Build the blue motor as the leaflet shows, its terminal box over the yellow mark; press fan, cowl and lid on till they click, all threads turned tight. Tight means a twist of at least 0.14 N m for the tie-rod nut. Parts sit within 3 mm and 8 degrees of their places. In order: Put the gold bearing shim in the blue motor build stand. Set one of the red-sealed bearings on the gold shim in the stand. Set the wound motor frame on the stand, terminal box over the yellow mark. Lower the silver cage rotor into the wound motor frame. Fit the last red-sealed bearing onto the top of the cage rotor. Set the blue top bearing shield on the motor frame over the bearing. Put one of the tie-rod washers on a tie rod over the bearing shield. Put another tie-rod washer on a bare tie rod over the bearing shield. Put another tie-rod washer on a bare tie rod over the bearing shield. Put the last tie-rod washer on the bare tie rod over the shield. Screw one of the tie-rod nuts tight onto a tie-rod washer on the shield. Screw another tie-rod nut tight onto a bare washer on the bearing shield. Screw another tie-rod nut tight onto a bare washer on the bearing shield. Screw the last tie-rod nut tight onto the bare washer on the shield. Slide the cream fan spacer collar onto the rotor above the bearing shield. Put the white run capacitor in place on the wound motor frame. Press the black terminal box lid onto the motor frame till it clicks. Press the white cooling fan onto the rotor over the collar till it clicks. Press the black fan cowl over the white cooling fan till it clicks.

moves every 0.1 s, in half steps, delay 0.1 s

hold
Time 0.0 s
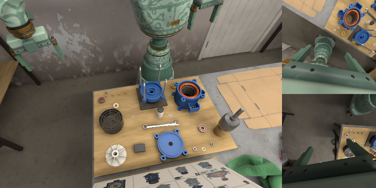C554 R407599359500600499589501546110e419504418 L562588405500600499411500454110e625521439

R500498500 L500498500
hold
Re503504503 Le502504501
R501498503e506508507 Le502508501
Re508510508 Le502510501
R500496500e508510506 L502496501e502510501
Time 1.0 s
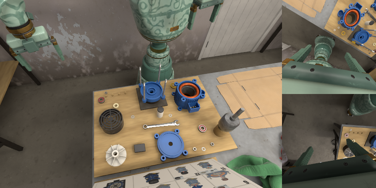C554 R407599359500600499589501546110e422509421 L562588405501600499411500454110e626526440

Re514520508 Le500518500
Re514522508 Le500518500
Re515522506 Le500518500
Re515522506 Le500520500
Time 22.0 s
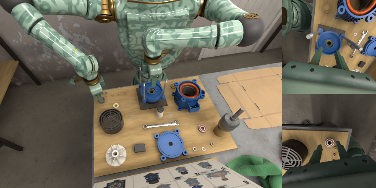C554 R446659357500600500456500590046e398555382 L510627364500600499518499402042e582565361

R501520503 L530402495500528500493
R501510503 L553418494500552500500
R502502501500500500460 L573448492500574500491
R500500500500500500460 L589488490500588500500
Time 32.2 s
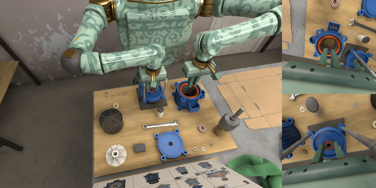C554 R511648363500600499402500480033e439591353 L554632358500600499402500479013e623562377

R500512500500500500510
R500512500500500500509
hold
hold
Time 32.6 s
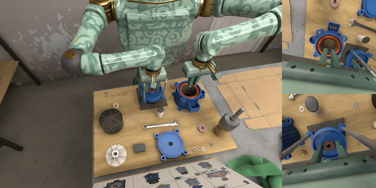C554 R511649363500600499402500480042e439592353 L554632358500600499402500480013e623562377

R500494500
R500478500
R500472500
R499484502
hold
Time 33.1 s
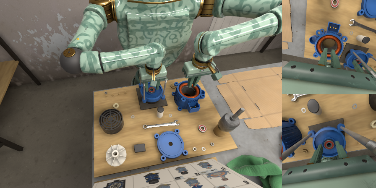C554 R511646363500600499402500480042e439590353 L554632358500600499402500479013e623562377

hold
R500498500500500500477
hold
hold
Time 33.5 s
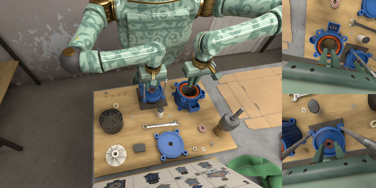C554 R511645363500600499402500480019e439589353 L554632358500600499402500479013e623562377

hold
R499502502
R499508502
R499516502
R502518501
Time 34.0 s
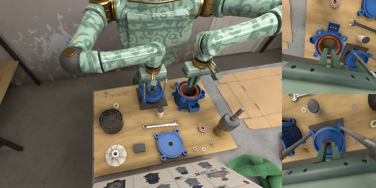C554 R511647363500600499402500480019e439591353 L554632358500600499402500479013e623562377

R502518501
R502524501
R500530500
R500528500
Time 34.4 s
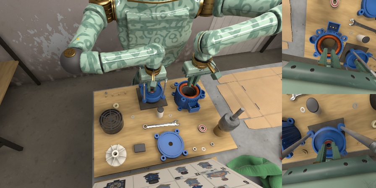C554 R511648363500600499402500481019e439591353 L554632358500600499402500480013e623562377

hold
hold
R500502500 L501524498
R500472500 L501550498
R500428500 L500562500
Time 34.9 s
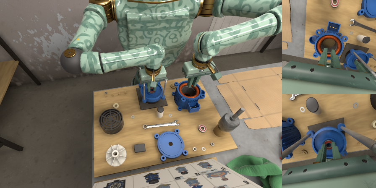C554 R511647363500600500402500481019e439590352 L554636358500600499402500480013e622565376

R499398502 L498564504
R498388499 L500566504
R494388493500498500500 L501564503
R482394481500492500500 L499548502
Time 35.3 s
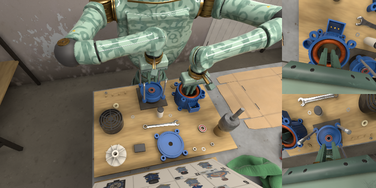C554 R510623362500600499402500480019e439575352 L554652358500600499402500479013e621573374

R468402467500486500500 L499532502500500500530
R450430448500480500500 L500516500
R438464432502474501508 L502508501
R431502423502472501500
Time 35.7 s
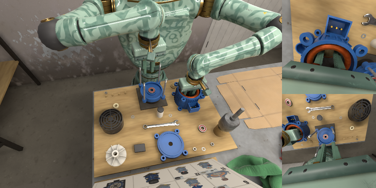C554 R502608354501600499405500468022e428564357 L554656358500600499402500480029e621576373

R431528423500470500500
R432546425497472501500
R435558429497474501500
R439564433499474502500
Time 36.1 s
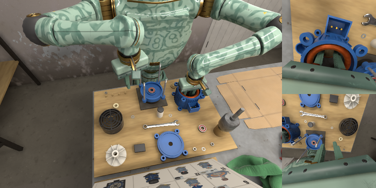C554 R487615337501600500414500449027e417567362 L554656358500600499402500480029e621576373

R444566437500476500500
R456556451498480499500
R468542467497486501500
R486522483
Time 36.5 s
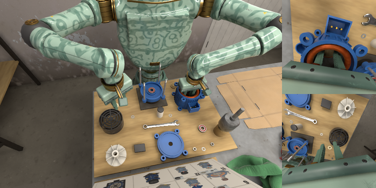C554 R475627325501600500424500435027e413572363 L554656358500600499402500480029e621576373

hold
hold
hold
hold
hold
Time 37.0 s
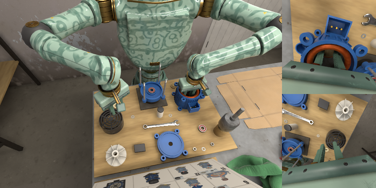C554 R474629324500600499425499434027e413573363 L554656358500600499402500480029e621576373

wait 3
L502492501500500500500
L502472501
L500444500
L496412498
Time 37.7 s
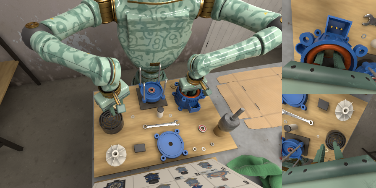C554 R475629323500600499425500434027e413573363 L555654358500600500402500479029e621574374

R498498506 L493394501498496499500
L490392502498492499500
L488392502497486501500
L488392503497480501500
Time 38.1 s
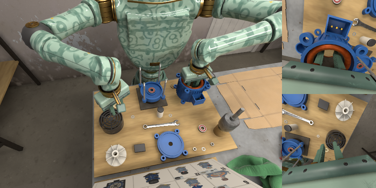C554 R474629324500600499425500434027e413573363 L553635358500600500404500474029e622564376

L484398506498472499500
L480406507498468499500
L478418506497466501500
L480428507497466501500
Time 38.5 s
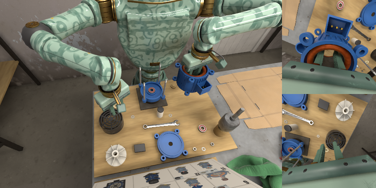C554 R474629324500600499425500434027e413573363 L550619359500600500412500452029e620556377

L482438507498466499500
L481444509500466500500
L479448508497466501500
L479452508497466501500
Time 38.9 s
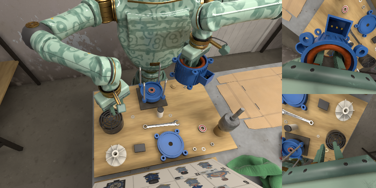C554 R474629324500600499425500434027e413573363 L546609361500600499431499428029e617552377

L481458509500466500500
L481462509500466500500
L481464509498466499500
L481464509498466499500
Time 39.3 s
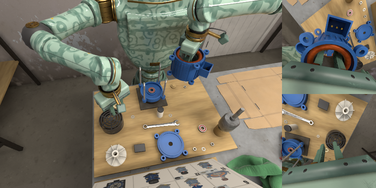C554 R474629324500600499425500434027e413573363 L541605362500600499453499412029e614549376

L480466511500466500500
L480470511500466500500
L481472509500466500500
L483472510500466500500
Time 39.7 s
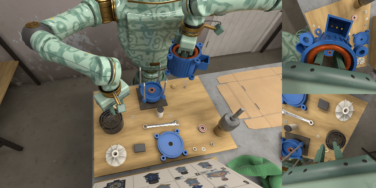C554 R474629324500600499425500434027e413573363 L538602364499600499476499403029e610548375

L483474510501466498500
L480474511499466497500
L480476511498466499500
L480476511500466500500
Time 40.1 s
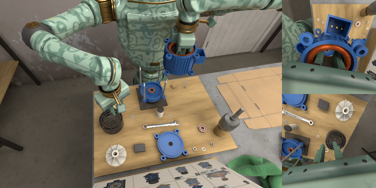C554 R474629324500600499425500434027e413573363 L534601365500600499503499400029e606547373

L483478510500466500500
L483480510500466500500
L483480510500466500500
L481480509500466500500
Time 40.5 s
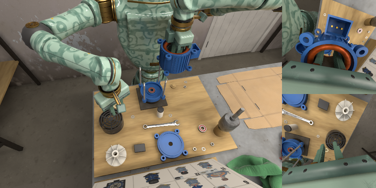C554 R474629324500600499425500434027e413573363 L530600367500600499530499405029e602547372

L480480511500466500500
L480482511500464500500
L483482510500466500500
L483484510500466500500
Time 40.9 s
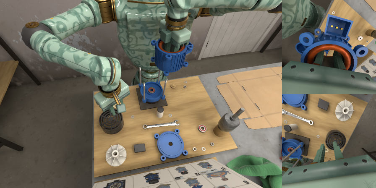C554 R474629324500600499425500434027e413573363 L526600368499600499555499417029e598547370

L483484510501466498500
L482484512501466498500
L480484511500466500500
L480486511500466500500
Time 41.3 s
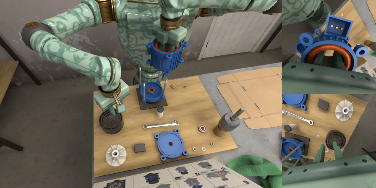C554 R474629324500600499425500434027e413573363 L521601370500600499578499438029e594547369

L483488510500464500500
L483488510500464500500
L483486510500466500500
L482486512500466500500
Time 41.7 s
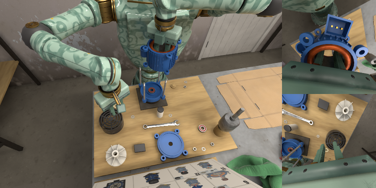C554 R474629324500600499425500434027e413573363 L517602371500600499593499462029e590548367

L482488512500466500500
L483490510500466500500
L483490510500466500500
L481490509500466500500
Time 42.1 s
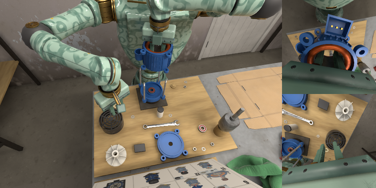C554 R474629324500600499425500434027e413573363 L513604373500600499599499489029e585550366

L480490511500466500500
L482490512500466500500
L485490511500468500500
L487490510501474503500
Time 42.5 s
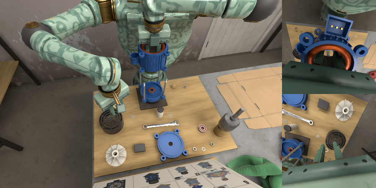C554 R474629324500600499425500434027e413573363 L509606374501600498599500515029e581551365

L492486508501484503500
hold
hold
L501482503
L499482502500500500500
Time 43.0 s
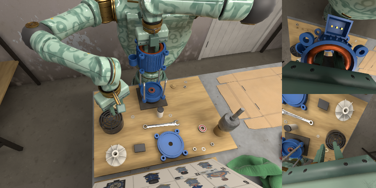C554 R474629324500600499425500434027e413573363 L508606374500600499598500520029e580552364

hold
L500482504
hold
hold
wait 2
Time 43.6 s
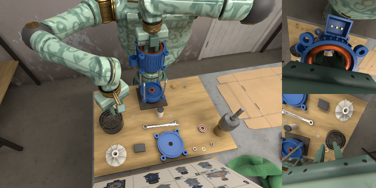C554 R474629324500600499425500434027e413573363 L508606374500600499598500520029e580552364

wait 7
L503482488
L507484473498500499500
L511486459496500500500
L512490457496500500500
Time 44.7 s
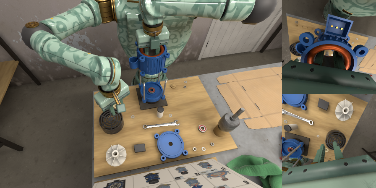C554 R474629324500600499425500434027e413573363 L509607369501600497598500519029e582552365

L506496470
L503500488
L500500500
L500496504
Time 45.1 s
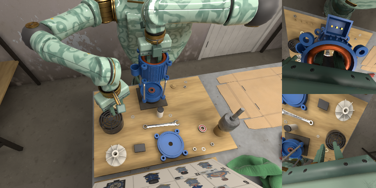C554 R474629324500600499425500434027e413573363 L510611364501600497598500519029e583554364

L500496504
L500496504
L500490504
hold
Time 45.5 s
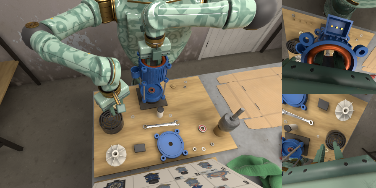C554 R474629323500600499425500434027e413573363 L510613364501600496598500520029e583556363

hold
hold
L500500504
L500520504
L500536504
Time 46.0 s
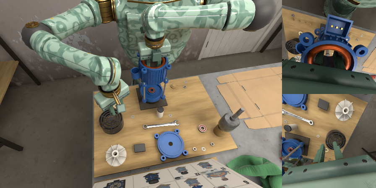C554 R474629324500600499425500434027e413573363 L510617364501600496598500519029e583558363

L500538504
L500532504
L502522505
L500510504
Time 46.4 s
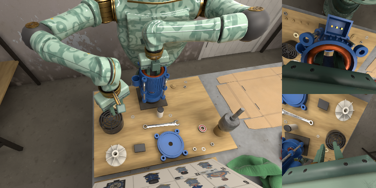C554 R474629324500600499425500434027e413573363 L510630364500600496598500520029e582565361

L499504506
L500508504
L500518504
L500522504
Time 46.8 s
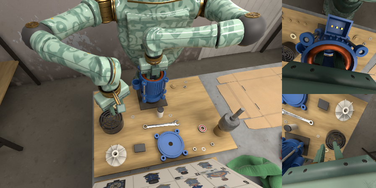C554 R474629324500600499425500434027e413573363 L510635364500600496598500520029e582569360

L500518504
L500508504
L500500504
L500498504
